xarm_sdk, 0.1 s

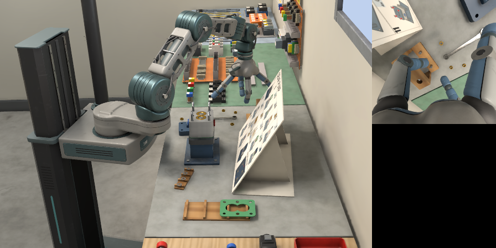R 447 390 912, -1 0 -100, -40 92 0, 48, tips 0 -30 158, 124 0 138, 0 37 158, -124 0 138. Base. Camera 767 -1436 1713, -27 86 -44, 96 27 -5
arm.set_servo_cartesian([447.4, 389.9, 911.9, -179.9, -0.5, -156.4])
arm.set_gripper_position(257)
arm.move_thumb(0.0, -30.2, 157.8)
arm.move_index(123.7, 0.0, 138.5)
arm.move_middle(0.0, 37.3, 158.1)
arm.move_ring(-124.1, 0.0, 137.8)
base.move(0.0, 0.0, 0.0)

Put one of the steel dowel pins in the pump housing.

arm.set_servo_cartesian([464.6, 411.9, 879.3, -180.1, 0.1, -164.0])
arm.set_gripper_position(165)
arm.move_thumb(0.0, -24.2, 157.3)
arm.move_index(123.6, 0.0, 137.8)
arm.move_middle(0.0, 23.7, 157.6)
arm.move_ring(-123.7, 0.0, 138.2)
